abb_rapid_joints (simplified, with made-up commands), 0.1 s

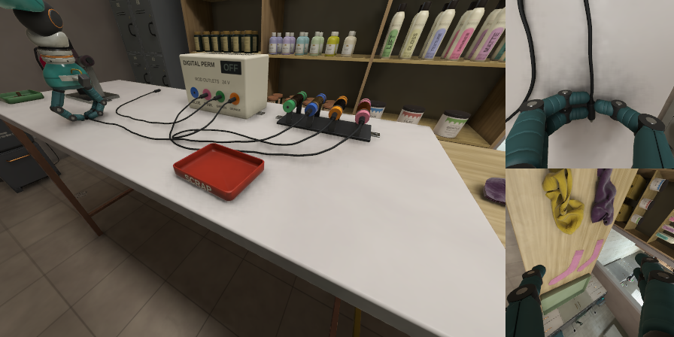R joints 1 125 22 132 -104 58 -139, 452 -339 280, 70 -15 -70, 67 49 56, 126, tips 0 -75 146, 12 74 147, -12 74 147. L joints 73 104 -121 60 137 -52 -32, 221 777 1, -4 7 -100, -96 -27 2, 6, tips 0 14 130, 12 -8 131, -12 -9 131. Torso joints 475. Base. Head 43 35. Camera 172 60 194, 60 56 -58, 68 -73 0
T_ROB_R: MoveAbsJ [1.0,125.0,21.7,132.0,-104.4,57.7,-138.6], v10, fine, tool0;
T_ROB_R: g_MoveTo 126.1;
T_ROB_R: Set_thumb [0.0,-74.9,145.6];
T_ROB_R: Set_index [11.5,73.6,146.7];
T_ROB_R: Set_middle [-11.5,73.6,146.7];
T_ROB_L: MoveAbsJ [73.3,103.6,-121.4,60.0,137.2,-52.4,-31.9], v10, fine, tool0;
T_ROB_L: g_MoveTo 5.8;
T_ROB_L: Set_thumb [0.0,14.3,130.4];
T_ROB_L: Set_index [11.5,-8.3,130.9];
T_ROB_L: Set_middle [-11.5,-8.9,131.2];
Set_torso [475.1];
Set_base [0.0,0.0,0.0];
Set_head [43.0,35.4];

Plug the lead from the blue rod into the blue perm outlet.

T_ROB_R: MoveAbsJ [1.0,125.0,21.8,132.0,-104.4,57.7,-138.6], v10, fine, tool0;
T_ROB_L: MoveAbsJ [73.3,103.6,-121.5,60.0,137.3,-52.4,-31.9], v10, fine, tool0;
T_ROB_L: g_MoveTo 0.0;
T_ROB_L: Set_thumb [0.0,10.9,127.9];
T_ROB_L: Set_index [11.5,-5.4,129.4];
T_ROB_L: Set_middle [-11.5,-5.4,129.7];
Set_base [0.1,0.0,0.0];
